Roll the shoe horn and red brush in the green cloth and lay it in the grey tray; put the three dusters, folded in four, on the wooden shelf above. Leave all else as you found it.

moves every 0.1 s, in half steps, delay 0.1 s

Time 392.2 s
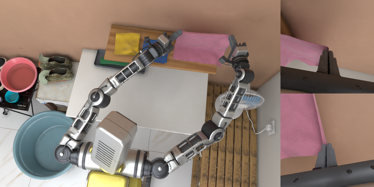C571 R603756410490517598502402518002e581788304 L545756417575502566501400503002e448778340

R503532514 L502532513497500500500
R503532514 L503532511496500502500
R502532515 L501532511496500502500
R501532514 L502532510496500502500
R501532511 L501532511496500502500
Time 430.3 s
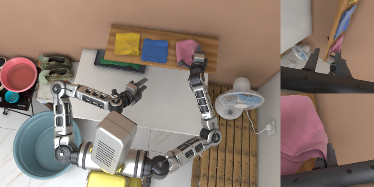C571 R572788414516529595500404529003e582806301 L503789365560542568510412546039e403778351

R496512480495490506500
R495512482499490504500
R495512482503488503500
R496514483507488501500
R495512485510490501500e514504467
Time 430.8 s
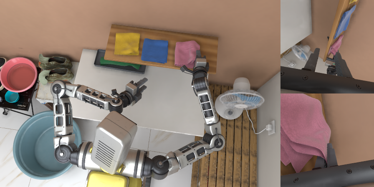C571 R571791408505531595500405531003e586807295 L503789365560542568510412546039e403778351

R495512487510492498500
R495514490507494498500
R497512494506494500500
R500506497
R501502499503498500500
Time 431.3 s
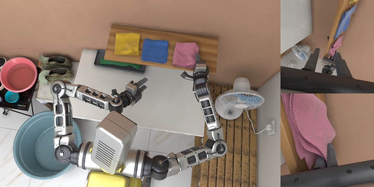C571 R570794406499524597498403524003e588808288 L503789365560542568510412546039e403777352

hold
R500500500
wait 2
R501500499
R504500498
R506500500
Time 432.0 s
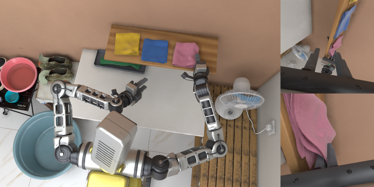C571 R570794405499523597498403523003e589809287 L503789365560542568510412546039e403777352

R504500501500502500510
R503498500500502500504
R500496500500500500507
R501494501
R500494503500500500506
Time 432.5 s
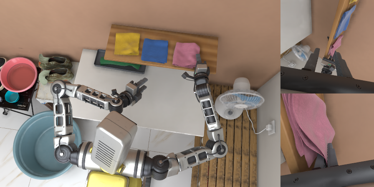C571 R571794405499523597498403523011e589808287 L503789365560542568510412546039e403777352

R500494503
R500494500
hold
R503498500
R508500500
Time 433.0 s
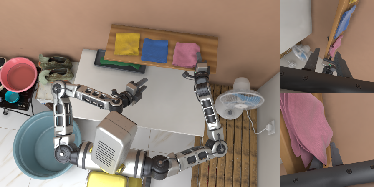C571 R571792406499523597498403523017e589808288 L503789365560542568510412546039e403777352

R513500498
R515500495
R515500495
R515500495
R517500494
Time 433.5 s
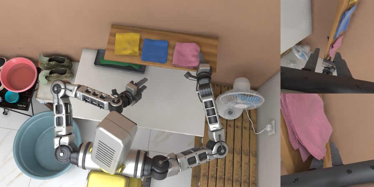C571 R575792405499523597498403523017e589807286 L503789365560542568510412546039e403777352

R518500489
R519500488
R518500486
R518500484
R518498484
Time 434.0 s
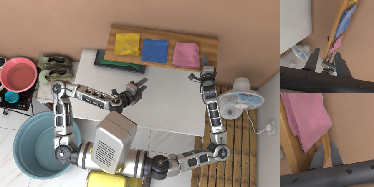C571 R579792402499523597498403523017e591806282 L503789365560542568510412546039e403777352

R519496482
R519494479
R519492476
R519490476
R516490479
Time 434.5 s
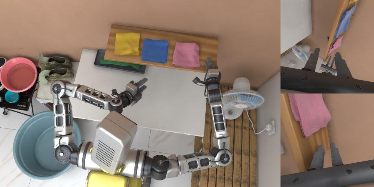C571 R584791397499523597498403523017e592805277 L503789365560542568510412546039e403777352

R511494485
R508496491
R504498496
hold
hold
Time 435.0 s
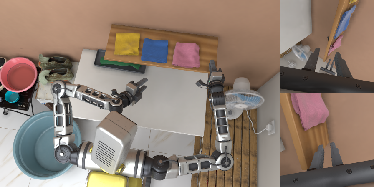C571 R587789393499523597498403523017e593803273 L503789365560542568510412546039e403777352

hold
R500500500500500503500
R500498500499500507500
R501498501498500511500
R501496501498502517500
R503494500497502524500
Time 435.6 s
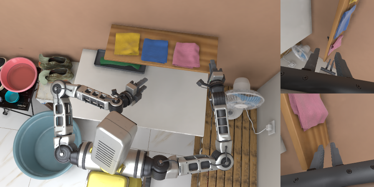C571 R587789393498524597503403524017e593803273 L503789365560542568510412546039e403777352

R503492500496502531500
R504492501496504534500
R503490503495504536500
R503490503493506537500
R503492503492506539500
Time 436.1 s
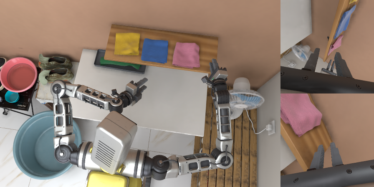C571 R588787394494526596530409527017e592804275 L503789365560542568510412546039e403777352

R504492501493506540500
R504490501495506538500
R503492503493506537500
R502494504493504537500
R503494503493506537500
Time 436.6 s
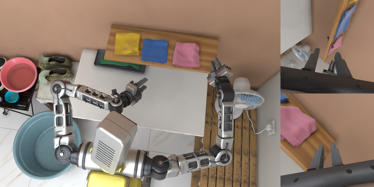C571 R589785394489529595562427530017e592804279 L503789365560542568510412546039e403777352

R504494501490506537500
R501494501490506537500
R502496504490508537500
R502496504490508537500
R500496503492506536500
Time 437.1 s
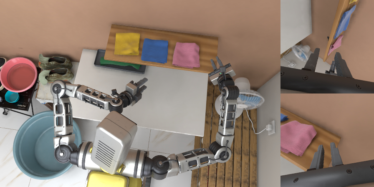C571 R589783395484532593585456530017e591803283 L503789365560542568510412546039e403777352

R502498504492508536500e499492507
R502498504490508537500
R503498503490508537500
R500500503489508536500
R500500503489508536500
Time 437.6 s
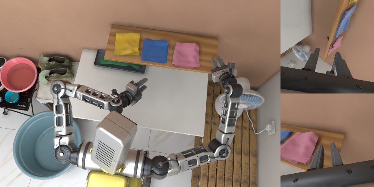C571 R590783396478534592596490526017e590802285 L503789365560542568510412546039e403777352

R499500504489508536500
R502500504489508536500
R502500504489508536500
R500500506487508535500
R500500506487510535500
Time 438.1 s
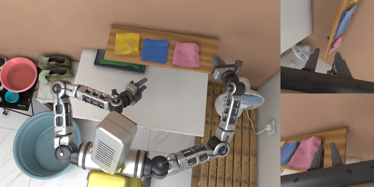C571 R590782397473535589594529517017e589801289 L503789365560542568510412546039e403777352

R500500506487510535500
R500500506487508535500
R500500506487508535500
R500500506487510535500
R499500507487510535500
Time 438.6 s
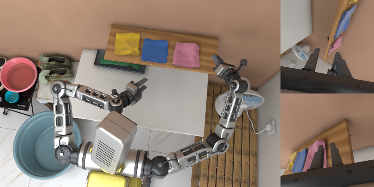C571 R590782398469537588582556506017e588800292 L503789365560542568510412546039e403777352

R499500507487510535500
R499500507485508535500
R500500506485508535500
R499500507486510533500
R499500507486510533500
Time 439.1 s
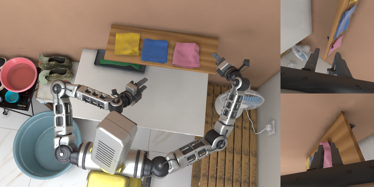C571 R590782400464537586560580491017e586799296 L503789365560542568510412546039e403777352

R497500506486510530500
R499502507486508528500
R500500506490506523500
R500500503492506517500
R499500501495504512500
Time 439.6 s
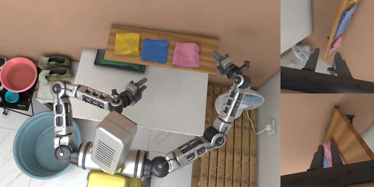C571 R590782402461537584535591476017e584797299 L503789365560542568510412546039e403777352

R499500501496502507500
hold
hold
hold
R496500504499500501497
R491500510496502502496
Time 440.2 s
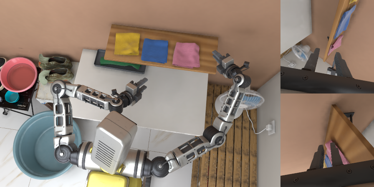C571 R589783402460538584529592473017e584797299 L503789365560542568510412546039e403777352

R483500519493502502497
R474500525490504502496
R468502533486504503500
R466502534486504503497
R466504531486504503500
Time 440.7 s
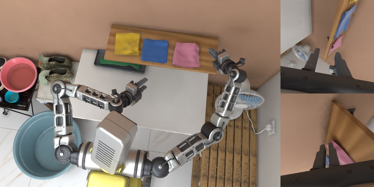C571 R584783408461543582526590465009e581794305 L503789365560542568510412546039e403777352

R467506530487504502497
R470506527490504502500
R473506524492504500500
R477504520493502499500
R478506515493500499500
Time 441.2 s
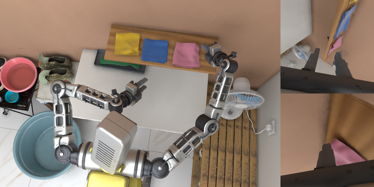C571 R576784415463551578523586455000e574790313 L503789365560542568510412546039e403777352

R479508514494500497500
R482510514494502497500
R484510512494500497500
R485512511
R485512508499500499500
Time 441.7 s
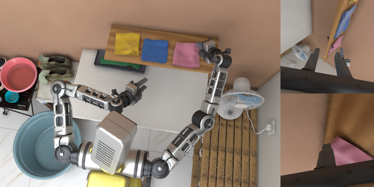C571 R570786419464556575524583449000e569788317 L503789365560542568510412546039e403777352

R485514505
R487512502
R487510502
R489510503
R489512503
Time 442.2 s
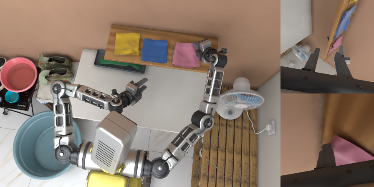C571 R566789421465557574525582449000e570790317 L503789365560542568510412546039e403777352

R493512502
R494510500
R494510500
R494510500
R497510500
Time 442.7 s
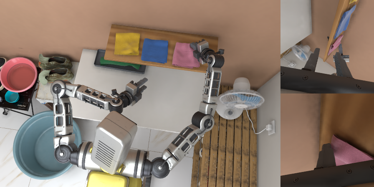C571 R564793421465557574525582449000e571793316 L503789365560542568510412546039e403777352

R499508501
R499506501
hold
hold
hold
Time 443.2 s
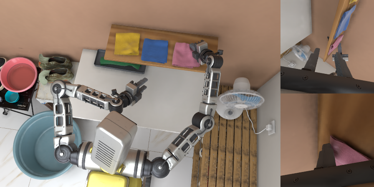C571 R564794421465557574525582449000e571793316 L503789365560542568510412546039e403777352

hold
R500502500
R500504500
R501506499
hold
R503502500
R504500501
